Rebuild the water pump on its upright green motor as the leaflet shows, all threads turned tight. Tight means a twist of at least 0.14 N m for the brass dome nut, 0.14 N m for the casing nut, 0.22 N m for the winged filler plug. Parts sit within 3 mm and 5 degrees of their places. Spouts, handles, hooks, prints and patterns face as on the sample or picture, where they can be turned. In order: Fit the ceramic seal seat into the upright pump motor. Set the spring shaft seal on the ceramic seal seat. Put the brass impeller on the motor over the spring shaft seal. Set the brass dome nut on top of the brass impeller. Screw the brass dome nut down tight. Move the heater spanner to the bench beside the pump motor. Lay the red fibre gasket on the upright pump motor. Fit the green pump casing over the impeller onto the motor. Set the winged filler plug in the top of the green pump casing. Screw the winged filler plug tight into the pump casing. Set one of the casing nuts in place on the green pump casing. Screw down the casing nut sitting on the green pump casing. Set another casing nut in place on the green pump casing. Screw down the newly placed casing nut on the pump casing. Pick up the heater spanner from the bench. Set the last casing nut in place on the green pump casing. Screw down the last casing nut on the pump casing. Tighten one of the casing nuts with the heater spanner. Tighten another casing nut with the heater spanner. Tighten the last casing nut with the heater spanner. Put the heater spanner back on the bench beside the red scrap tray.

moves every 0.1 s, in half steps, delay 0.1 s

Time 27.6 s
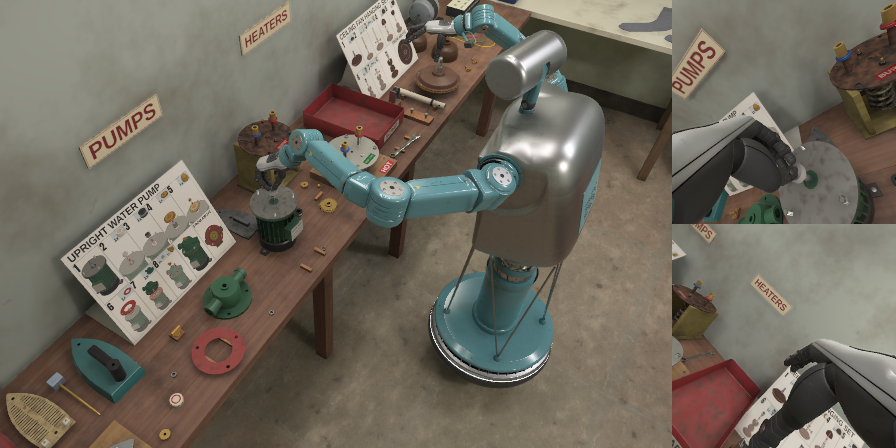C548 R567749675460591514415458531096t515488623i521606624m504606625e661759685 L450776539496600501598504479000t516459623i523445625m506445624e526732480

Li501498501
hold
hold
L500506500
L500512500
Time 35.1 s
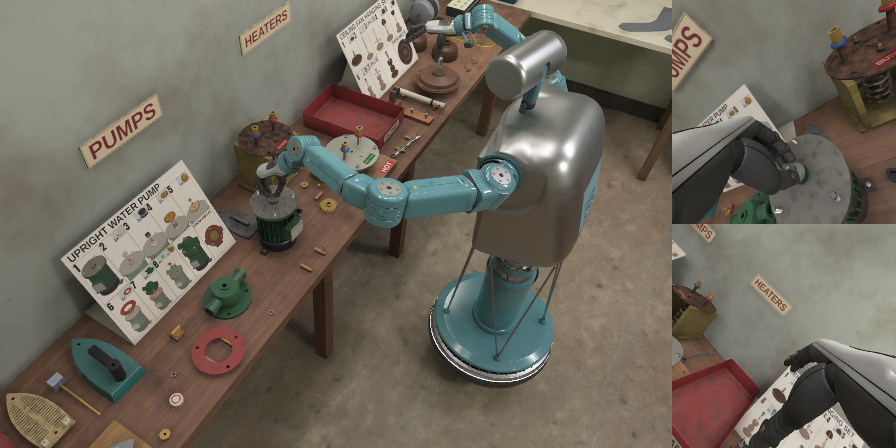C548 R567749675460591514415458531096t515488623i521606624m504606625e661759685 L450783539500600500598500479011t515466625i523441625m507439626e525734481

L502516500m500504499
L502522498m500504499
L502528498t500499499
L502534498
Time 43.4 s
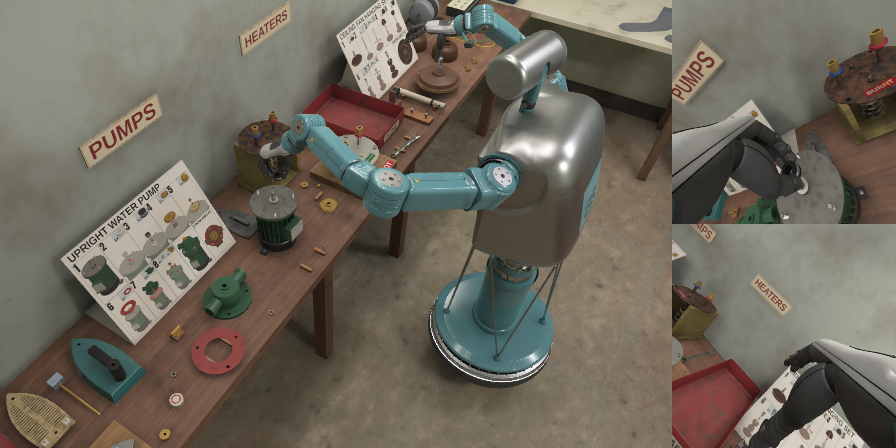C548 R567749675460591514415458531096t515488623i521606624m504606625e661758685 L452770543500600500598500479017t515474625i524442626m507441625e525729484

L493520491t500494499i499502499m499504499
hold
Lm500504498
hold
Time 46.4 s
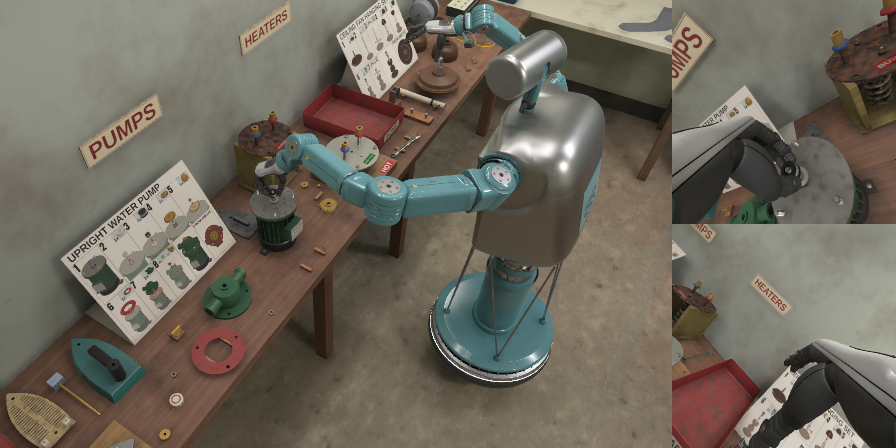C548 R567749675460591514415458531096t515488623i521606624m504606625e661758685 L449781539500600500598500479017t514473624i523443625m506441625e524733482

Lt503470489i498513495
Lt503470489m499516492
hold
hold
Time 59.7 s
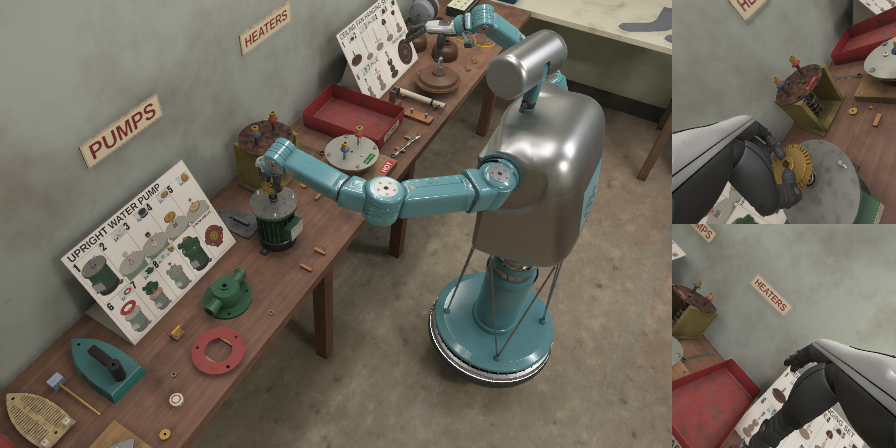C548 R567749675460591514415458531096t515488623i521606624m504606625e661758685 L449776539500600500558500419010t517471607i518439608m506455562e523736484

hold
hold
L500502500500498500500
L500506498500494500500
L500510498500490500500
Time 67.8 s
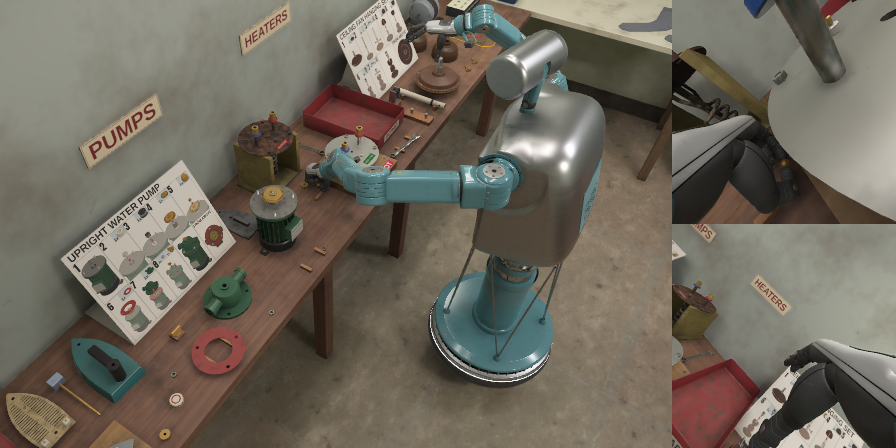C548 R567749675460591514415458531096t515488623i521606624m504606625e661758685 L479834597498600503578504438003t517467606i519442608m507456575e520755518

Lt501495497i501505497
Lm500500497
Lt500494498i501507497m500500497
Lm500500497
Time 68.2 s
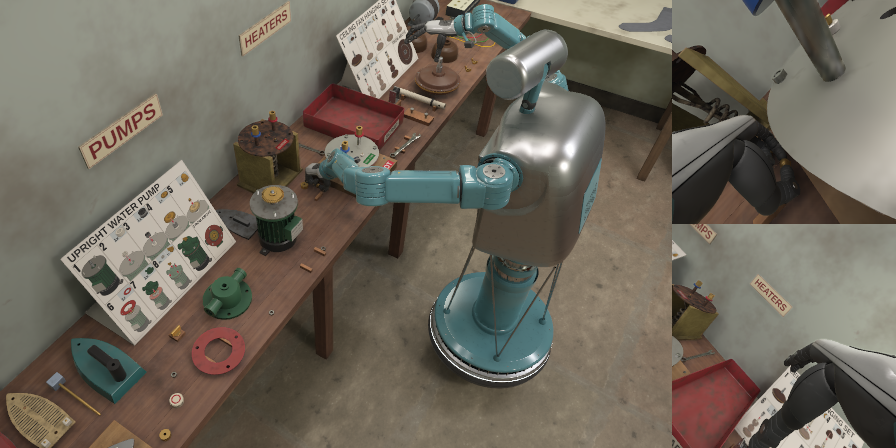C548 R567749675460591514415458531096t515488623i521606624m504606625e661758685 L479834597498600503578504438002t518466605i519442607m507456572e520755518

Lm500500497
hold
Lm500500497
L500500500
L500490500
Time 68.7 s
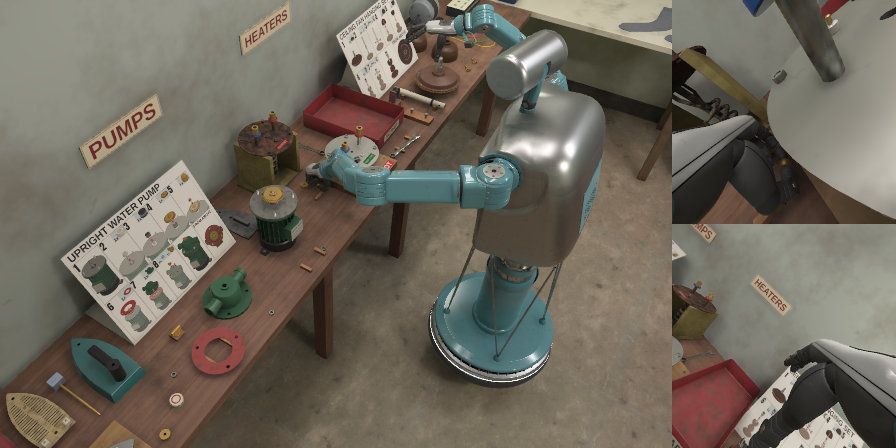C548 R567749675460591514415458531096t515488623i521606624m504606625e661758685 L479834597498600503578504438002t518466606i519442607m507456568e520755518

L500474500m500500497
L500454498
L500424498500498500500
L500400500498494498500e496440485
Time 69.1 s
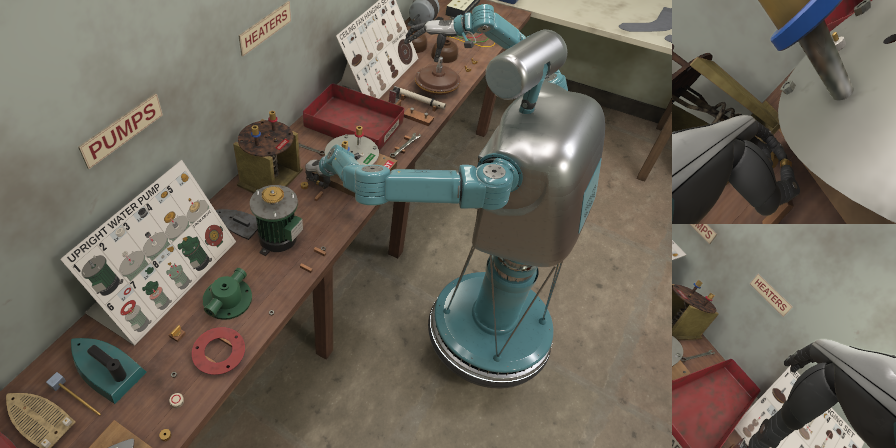C548 R567749675460591514415458531096t515488623i521606624m504606625e661758685 L479829597498600502578503438002t518466606i519442608m507456564e519752516

L497382495498492498500e499432484
L494378487500492500500e502434476
L481386465500490500500e504444464
L467402440500490500500e506454448
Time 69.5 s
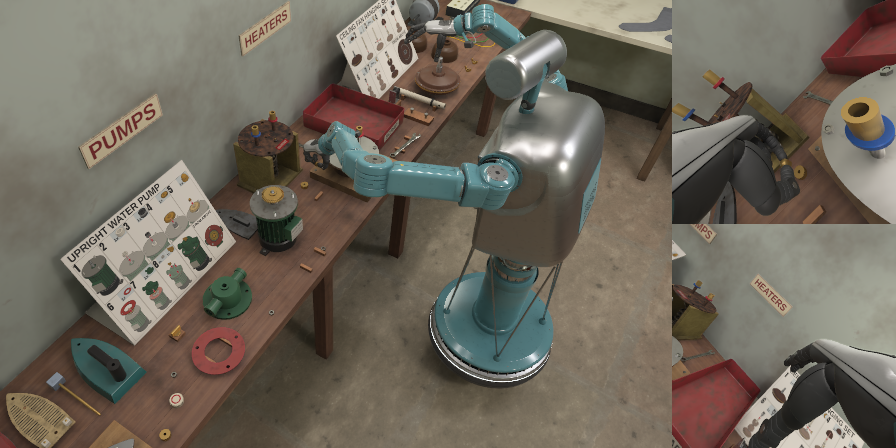C548 R567749675460591514415458531096t515488623i521606624m504606625e661758685 L479805595498600502581503442002t518466606i519442608m507456564e519739512

L454422420500490500500
L447438406500492500500
L444452398498492500500
L442458395498492500500
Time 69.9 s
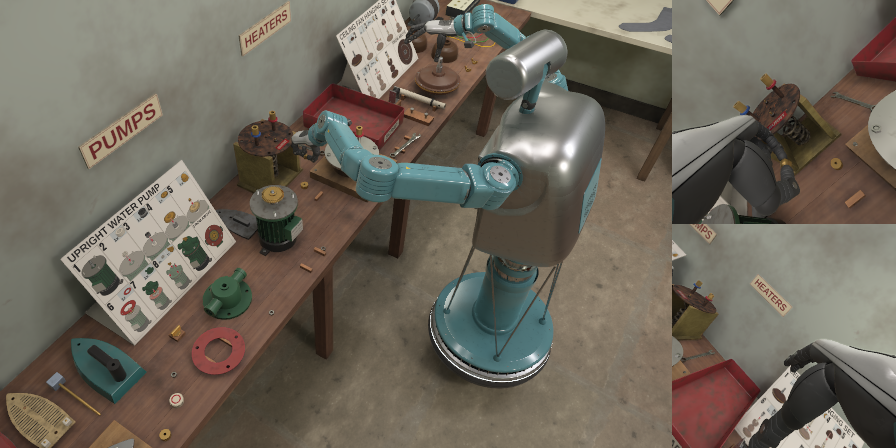C548 R567749675460591514415458531096t515488623i521606624m504606625e661758685 L470788579498600502585503448002t518466606i519442608m507456564e521732499

L442458395500492500500e515490444
L443460393500492500500
L441464393500492500500
L442472397498492500500
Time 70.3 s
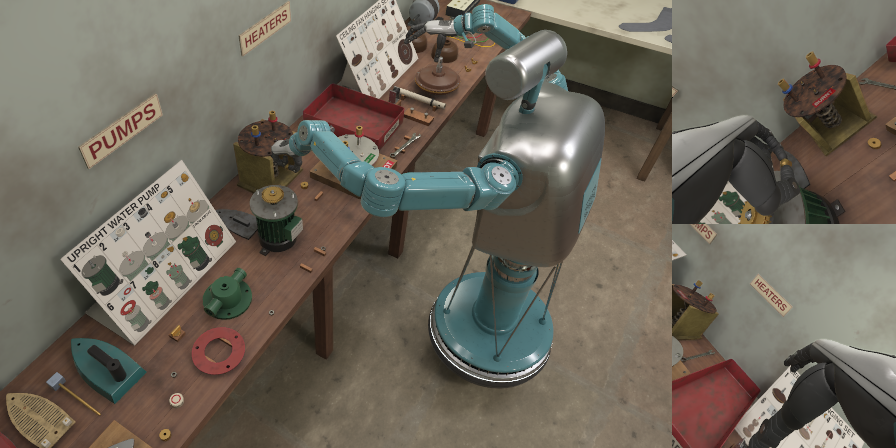C548 R567749675460591514415458531096t515488623i521606624m504606625e661758685 L457778557498600502588503453002t518466606i519442608m507456564e524731486

L453494417498492500500
L469516442500492500500
L483522469500494500500
L494516489
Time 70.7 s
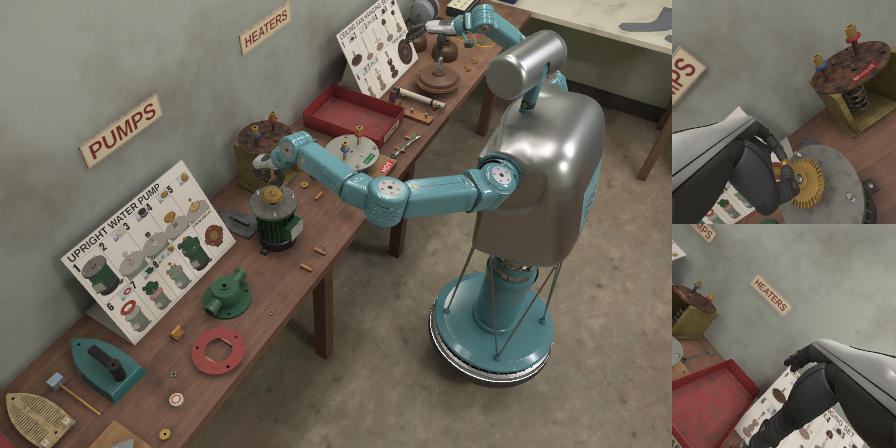C548 R567749675460591514415458531096t515488623i521606624m504606625e661758685 L447777539498600502591502458002t518466606i519442608m507456564e525733481

L500508500
hold
hold
hold
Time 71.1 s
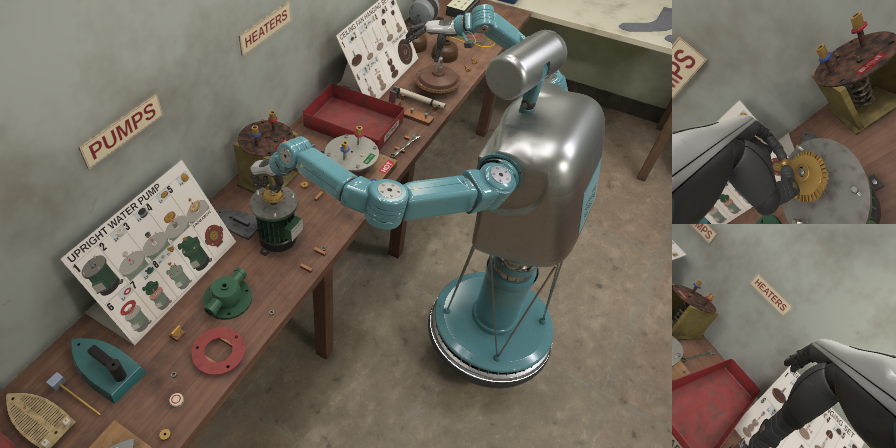C548 R567749675460591514415458531096t515488623i521606624m504606625e661758685 L446779538498600501591502459002t518466606i519442608m507456564e525734480

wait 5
L510510504
L519518505500498502500
L514520502e506500487
L506516501500500500500e500498498
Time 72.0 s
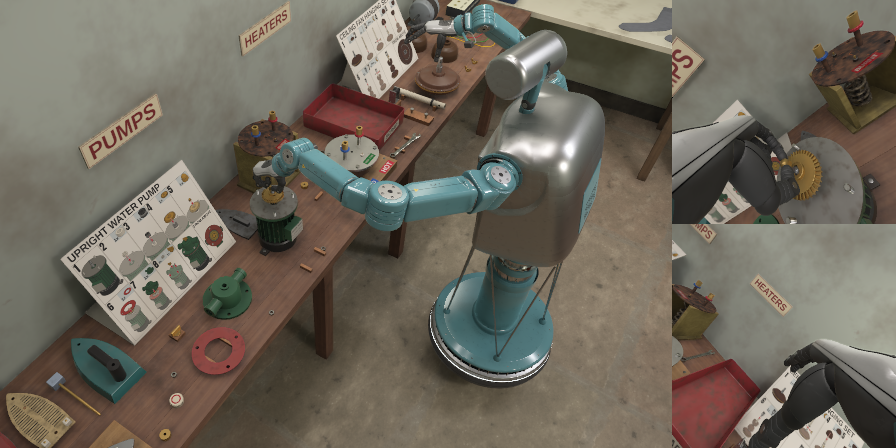C548 R567749675460591514415458531096t515488623i521606624m504606625e661758685 L448781538497600501591503459002t518466606i519442608m507456564e526735479

L500510500500506500500
L500506502500514500500
L500506502498520498500
L500504502498524498500
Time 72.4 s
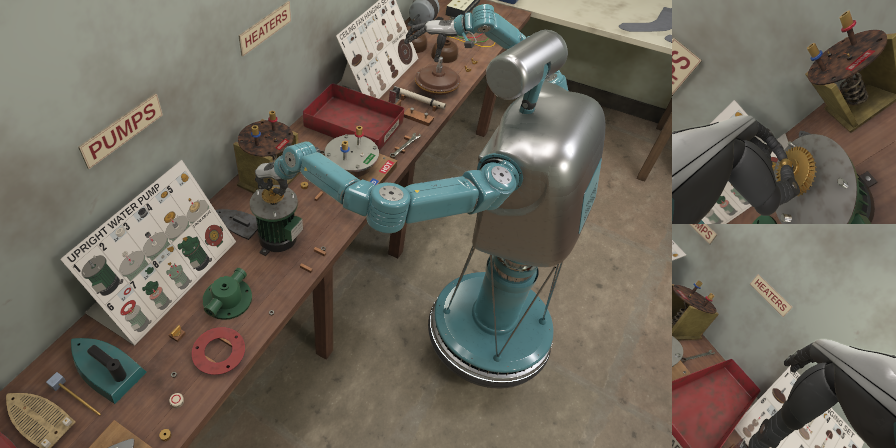C548 R567749675460591514415458531096t515488623i521606624m504606625e661758685 L449782538497600501589504455002t518466606i519442608m507456564e526735478

L498502500500516500500
L498502498500506500500
L499500496
hold
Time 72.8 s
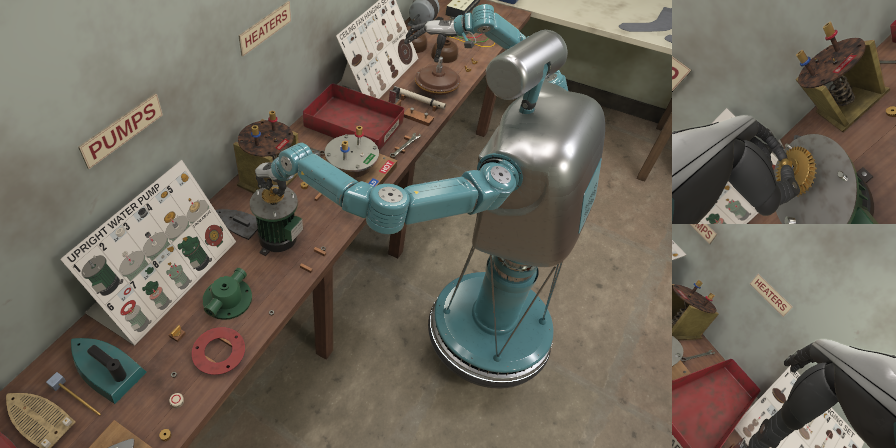C548 R567749675460591514415458531096t515488623i521606624m504606625e661758685 L449782538497600501584503446002t518466606i519443608m507456564e526736478

hold
L498502498
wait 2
Lt500497498i500504498
L500502500t499500500i500501500
Lt500501500i500499500
L502500502500496500500t500502500i500498500
L501500504500468498500t500503501i500497500
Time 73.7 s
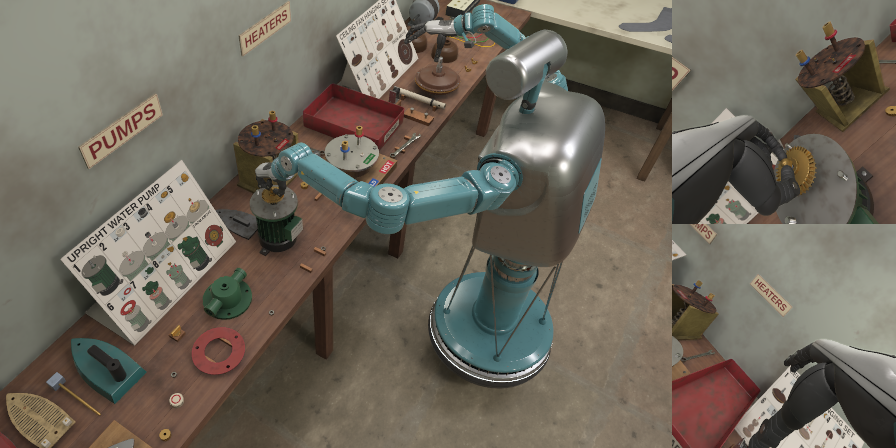C548 R567749675460591514415458531096t515488623i521606624m504606625e661758685 L449782538497600501584503446003t518467606i519442608m507456564e526736478

L501500504501440496500t500504501i500497500
L490498484498426498500t500506501i500494500m500501504e492478525
L484498463498426498500t500504500i499496500m500500506e494478523
L509500469500452498500t500500499i499497500m500500506
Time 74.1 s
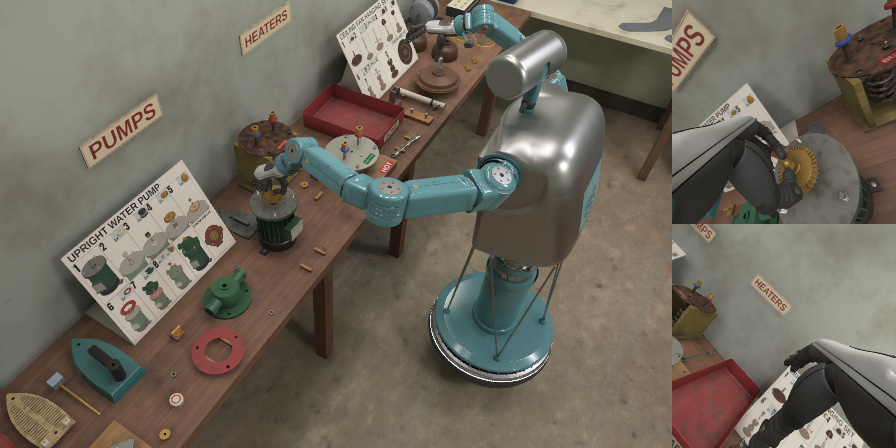C548 R567749675460591514415458531096t515488623i521606624m504606625e661758685 L448782536499600500599501486011t518472607i519437608m507457565e525733481

L537500494m500500506
L532500538m500500505
L509500568
L476502559
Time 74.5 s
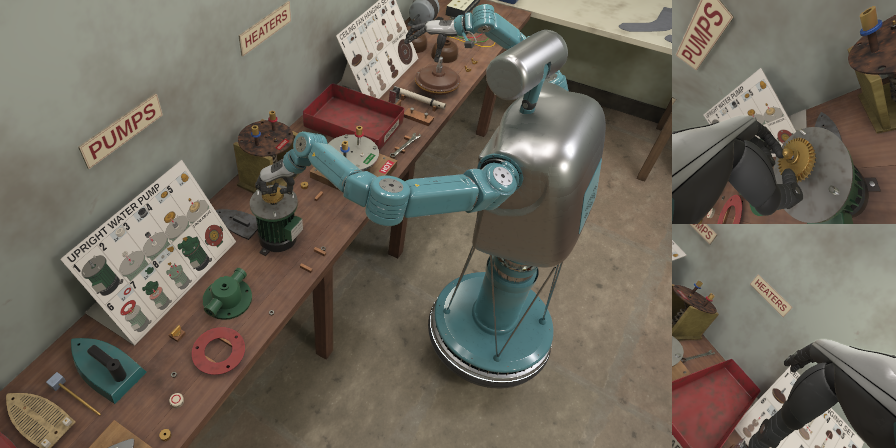C548 R567748675460591514415458531096t515488623i521606624m504606625e661758685 L452782537499600500600501501012t518471606i517433609m507457573e525731481

L460504524
L467500464
L491500430
L523500445
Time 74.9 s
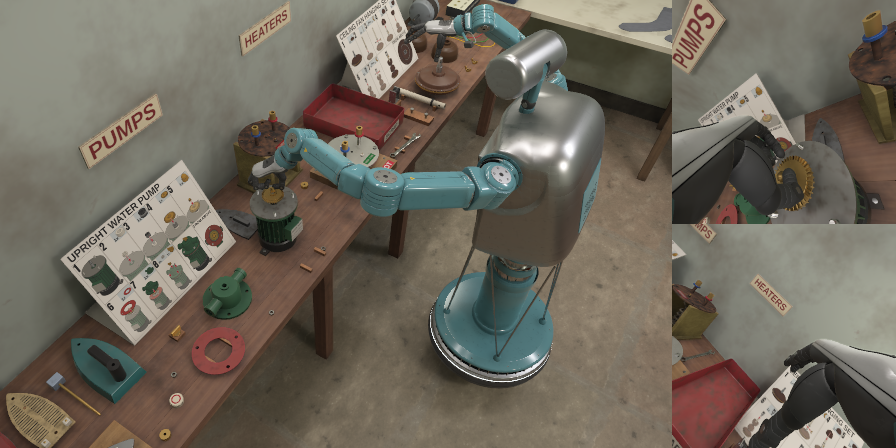C548 R567749675460591514415458531096t515488623i521606624m504606625e661758685 L447782540500600501600500499012t522472606i518435608m507456574e523732488

L539504470t495498500e518494454
L531502531t497499500
L509500570
L478502557
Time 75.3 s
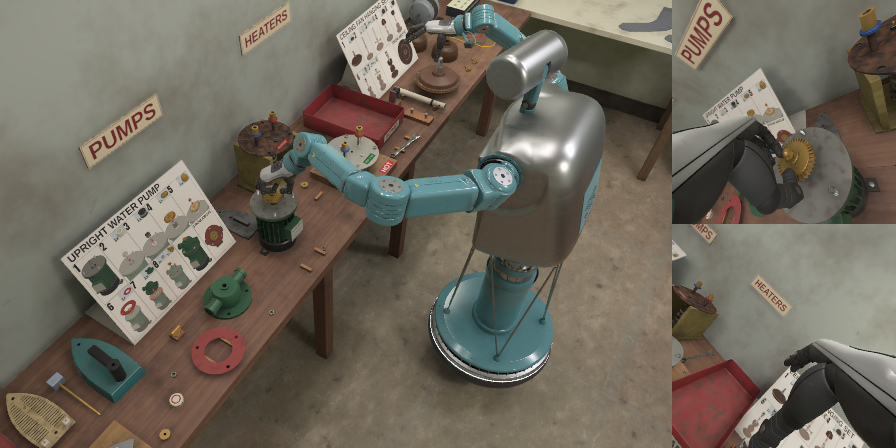C548 R567748675460591514415458531096t515488623i521606624m504606625e661758685 L452782537500600500600500501012t518471607i517432609m507456574e525731481

L460502520
L466500462
L491500432
L524500443
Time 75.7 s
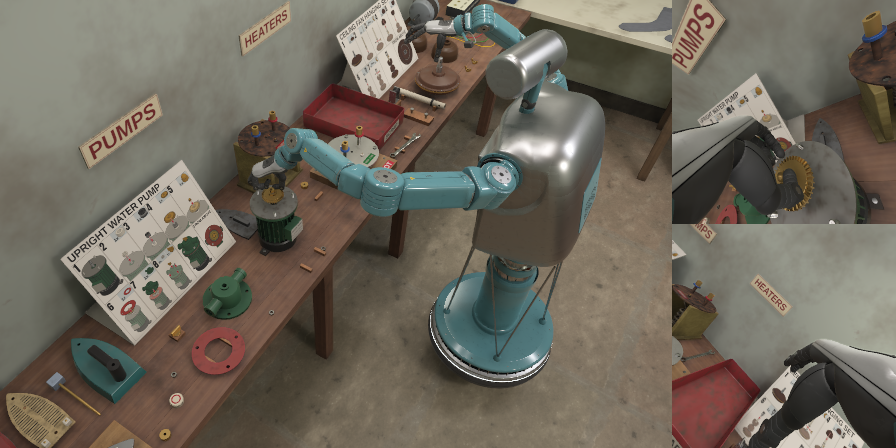C548 R567749675460591514415458531096t515488623i521606624m504606625e661758685 L447782540500600501600500499012t521472607i518435608m507456574e523732488

L540504468t494498499
L531502531t497498499e499490504
L509500570e486482546
L478498557t500499500e483492556
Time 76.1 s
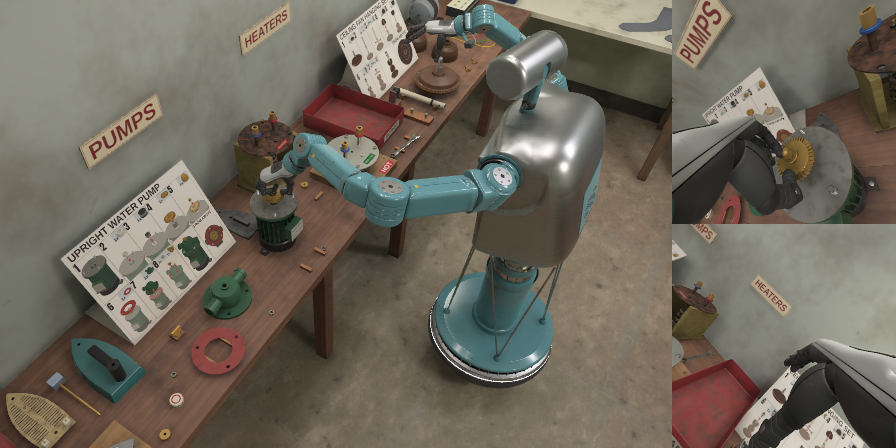C548 R567749675460591514415458531096t515488623i521606624m504606625e661758685 L452783538500600500600500500012t517471607i517432609m507456574e525732481

L460500520
L466500462
L491502432
L523498445t499500500
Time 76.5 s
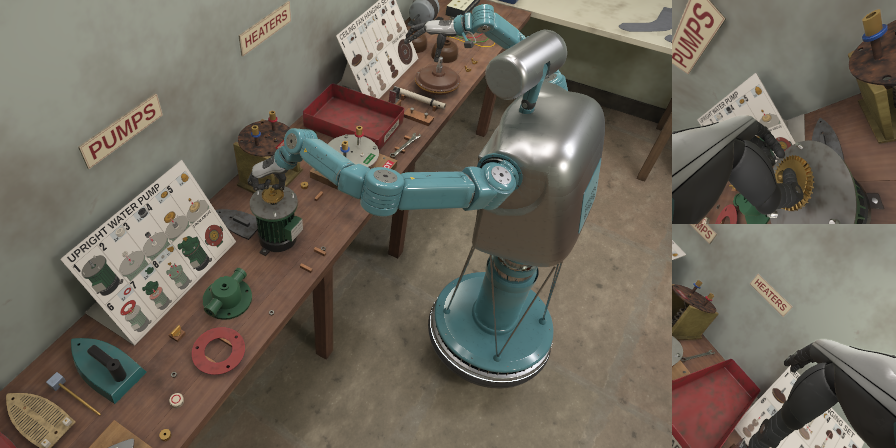C548 R567749675460591514415458531096t515488623i521606624m504606625e661758685 L447782540500600501600500499011t521472607i518435608m507456574e523732488

L540500464
L532502493t498499499
L514500502
hold
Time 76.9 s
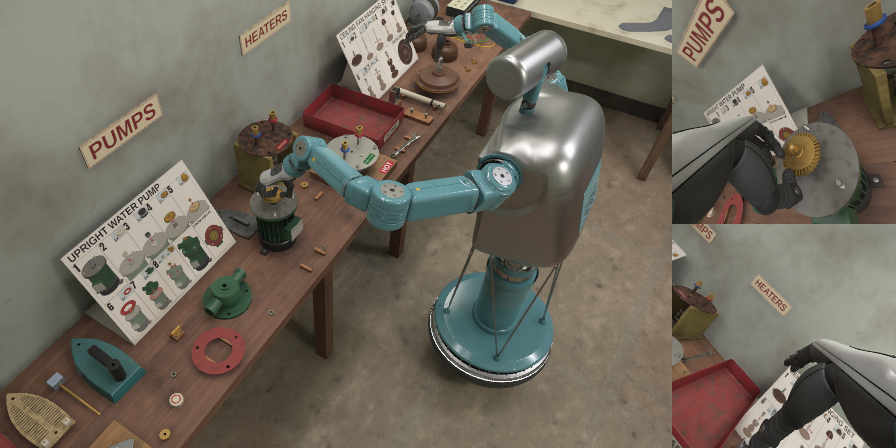C548 R567749675460591514415458531096t515488623i521606624m504606625e661758685 L453782533500600500600500500011t517471607i518435608m507456574e526733478

L500500500500500500500
L499500506
L499500540
L495500568e481486556
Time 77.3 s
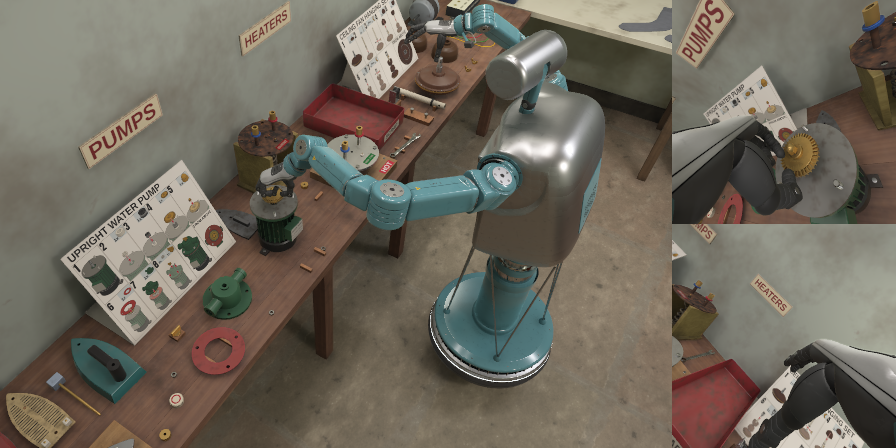C548 R567749675460591514415458531096t515488623i521606624m504606625e661758685 L453782535500600500600500500011t517471606i518435608m507456574e526732478

L476500559
L460502524
L467500464
L492500428
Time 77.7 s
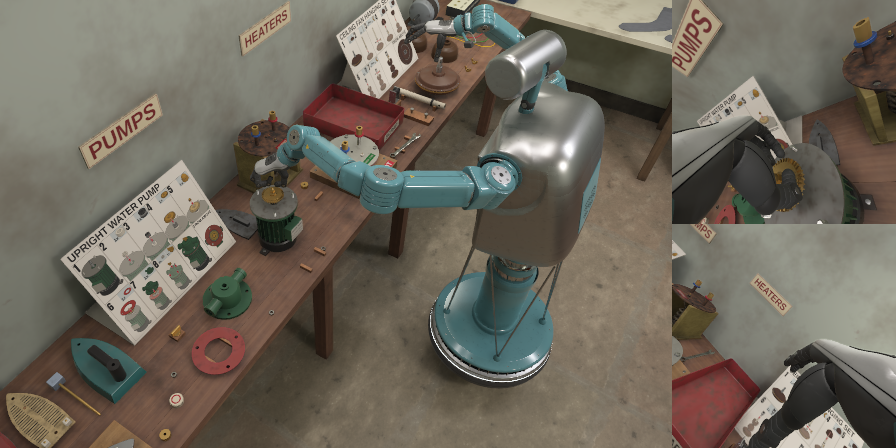C548 R567749676460591514415458531096t515488623i521606624m504606625e661759685 L447783543500600500600500500011t517471606i518435608m507456574e523731489

L524500443
L539504470t495498499
L531502531t498498499
L509500570t499499500e487488544
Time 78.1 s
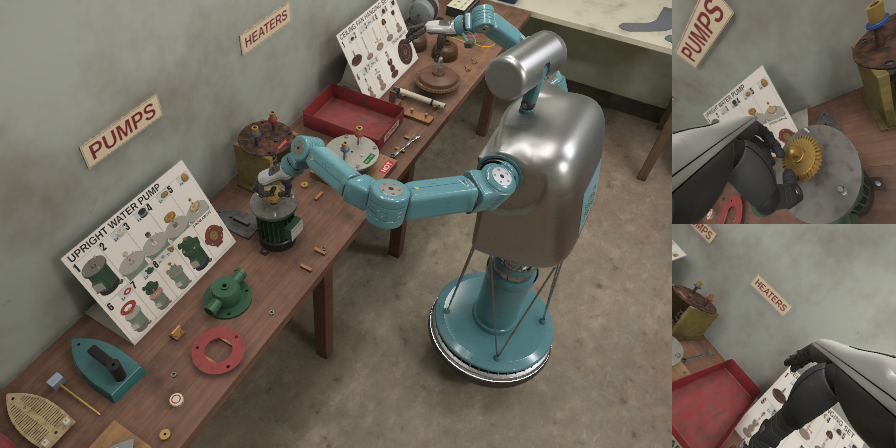C548 R567748675460591514415458531096t515488623i521606624m504606625e661759685 L452783534500600500600500500011t518472607i518435608m507456574e526733479

L478500557e480488562
L460500520
L466502462
L491502432
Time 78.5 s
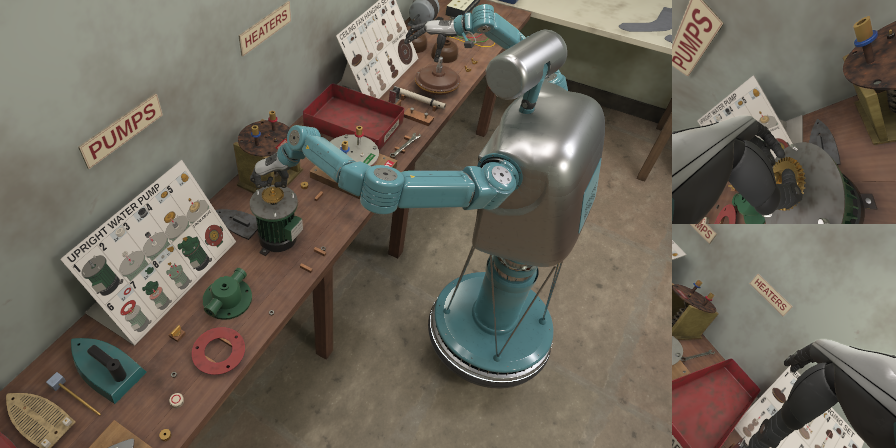C548 R567749675460591514415458531096t515488623i521606624m504606625e661758685 L447783542500600500600500500011t517471607i518435608m507456574e523731489

L524500443
L542502466t494500499
L532502526t496499499
L509500570
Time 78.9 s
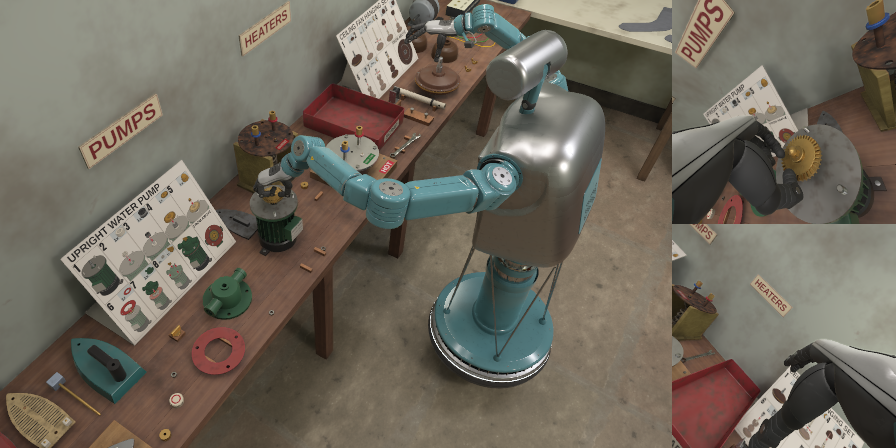C548 R567748675460591514415458531096t515488623i521606624m504606625e661758685 L452783534500600500600500500011t518471607i518435608m507456574e526732479

L476500559e482490558
L460500522
L466498462
L491500432
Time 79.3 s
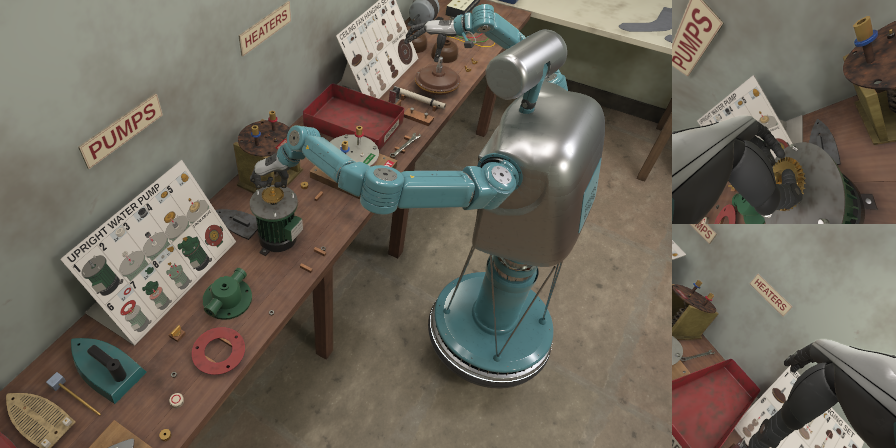C548 R567749675460591514415458531096t515488623i521606624m504606625e661758685 L447783542500600500600500500011t517471606i518435608m507456574e523731489

L524500443t499500500
L542502466t494500500
L533502524t494498499
L509500570t499499500
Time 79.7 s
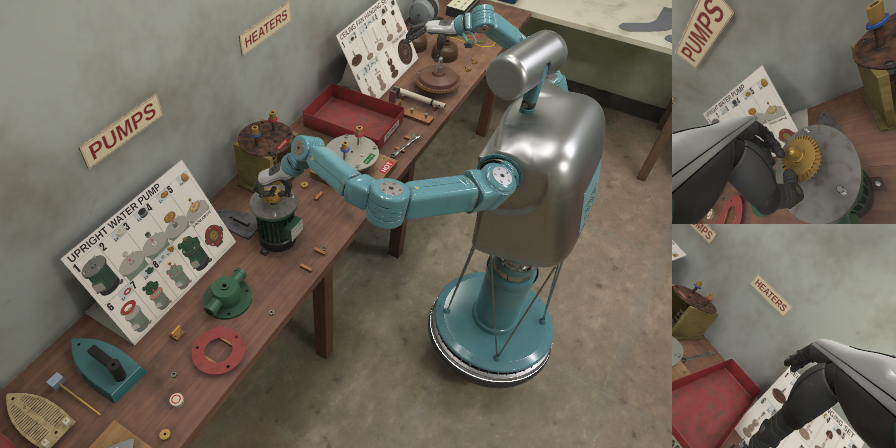C548 R567748675460591514415458531096t515488623i521606624m504606625e661758685 L452783534500600500600500500011t519472607i518435608m507456574e526733480

L476500559e482490558
L460502520
L468500462
L491500432
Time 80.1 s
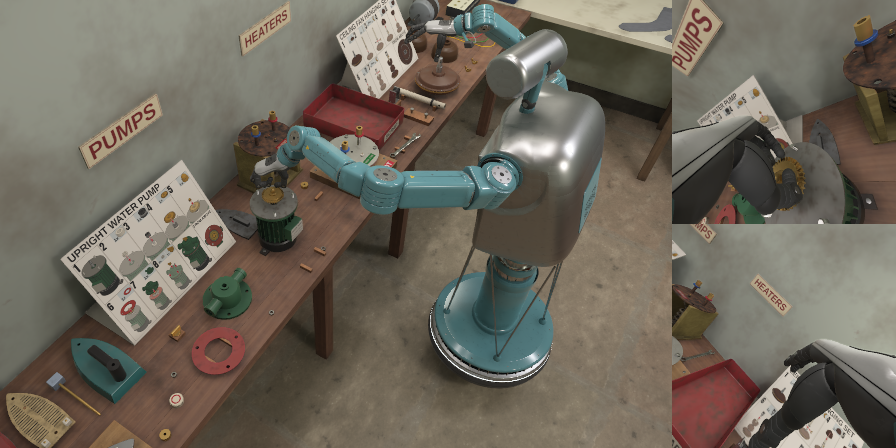C548 R567749675460591514415458531096t515488623i521606624m504606625e661758685 L447783542500600500600500500010t518471607i518435608m507456574e523731489

L523500445
L540504468t494499499
L532502530t496498499
L509500568
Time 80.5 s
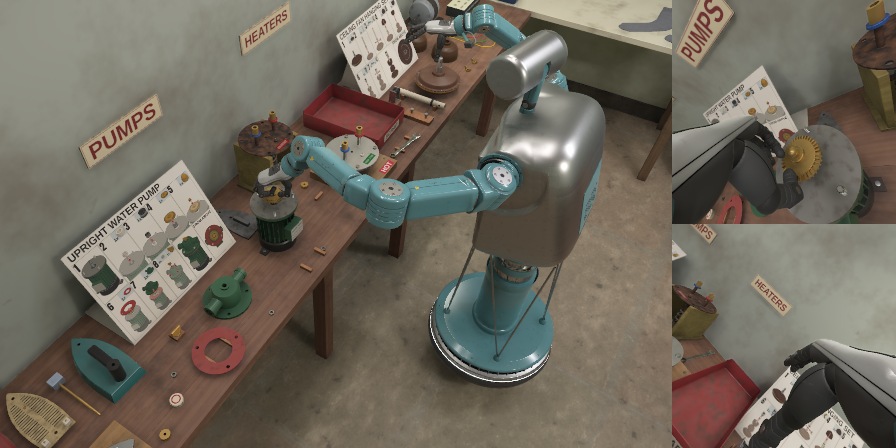C548 R567748675460591514415458531096t515488623i521606624m504606625e661758685 L452783534500600500600500500011t518471607i518435608m507456574e526733480

L478500557t499500500e480490560
L460502522
L465498464
L491500430
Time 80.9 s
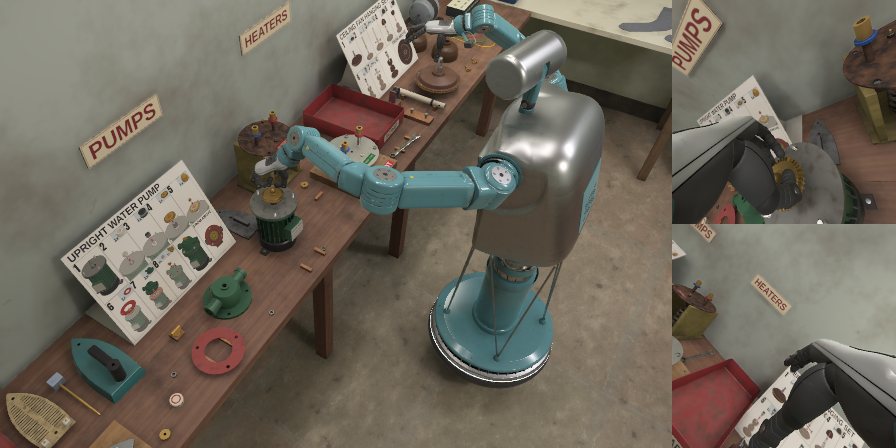C548 R567749676460591514415458531096t515488623i521606624m504606625e661759685 L447783542500600500600500500011t517471607i518435608m507456574e523731489

L524500443
L540506468t495499499
L532502530t496498499
L511498571t499499500e487486544
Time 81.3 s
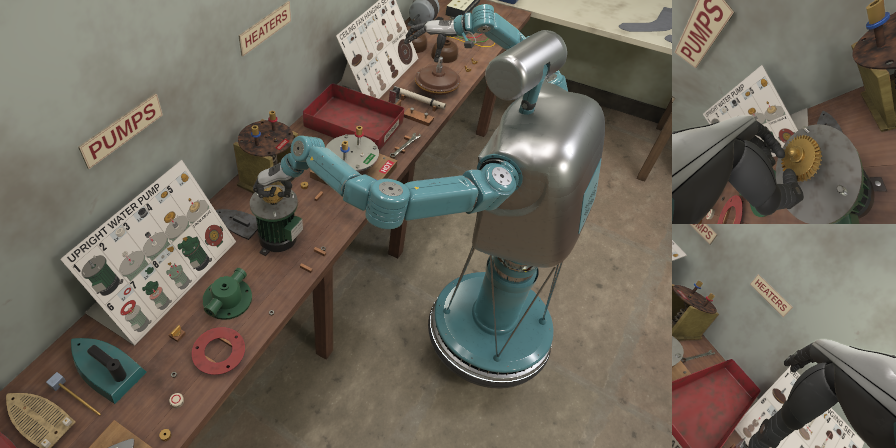C548 R567748675460591514415458531096t515488623i521606624m504606625e661759685 L452783534500600500600500500011t518471607i518435608m507456574e526733480

L478500557t499500500
L458502520
L466502462
L491498432
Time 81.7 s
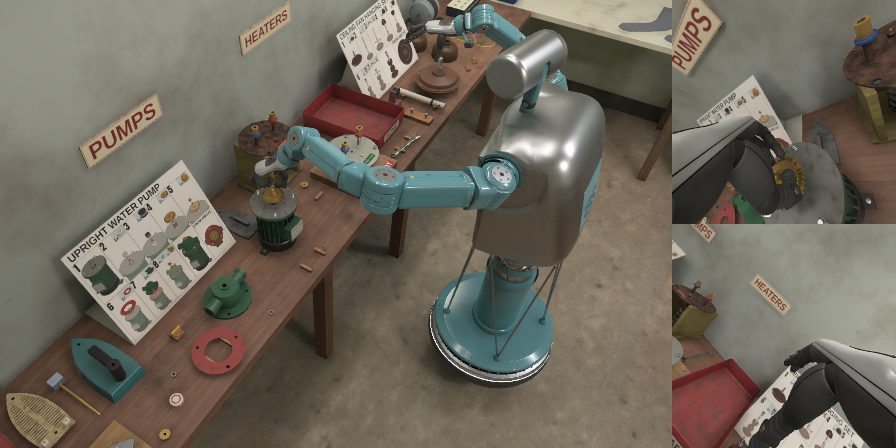C548 R567749675460591514415458531096t515488623i521606624m504606625e661758685 L447783542500600500600500500011t517471607i518435608m507456574e523732489

L524500443
L542504466t495499500
L532502526t495499499
L509500570t499500500e484486548
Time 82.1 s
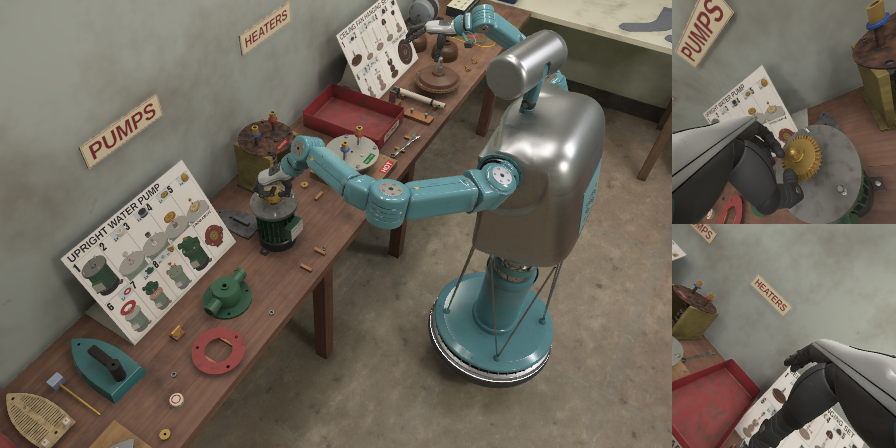C548 R567748675460591514415458531096t515488623i521606624m504606625e661758685 L452783534500600500600500500011t519471607i518435608m507456574e526733479

L476500559
L460502522
L468500462
L491498430
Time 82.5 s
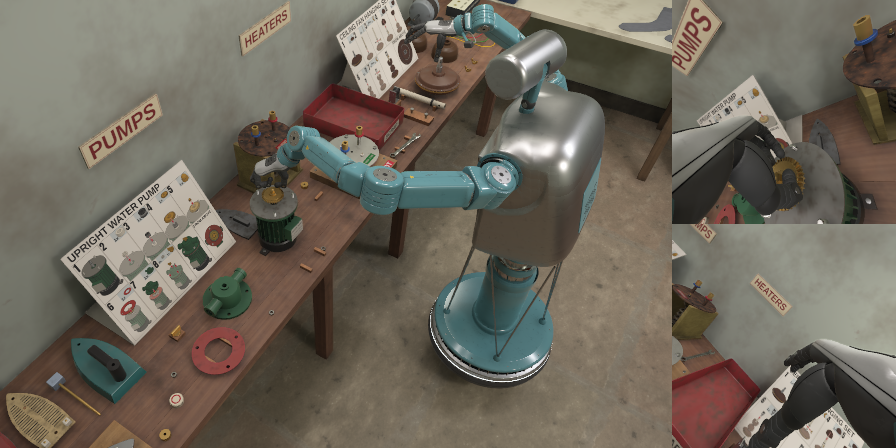C548 R567749675460591514415458531096t515488623i521606624m504606625e661758685 L447783542500600500600500500011t518471607i518435608m507456574e523732489

L523500445
L542506468t494498499
L534502528t496499499
L511500569e487486542
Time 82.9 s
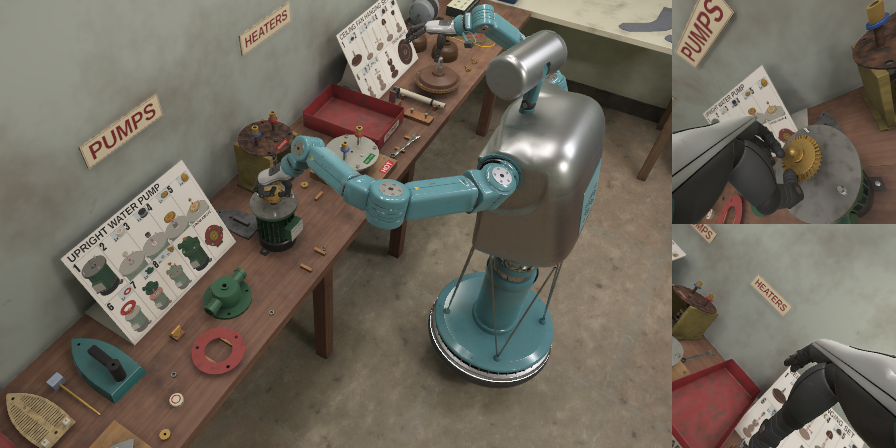C548 R567748675460591514415458531096t515488623i521606624m504606625e661758685 L452783534500600500600500500011t519471607i518435608m507456574e526733479

L486500546
L476500508
L483498479
L498500477500498500500
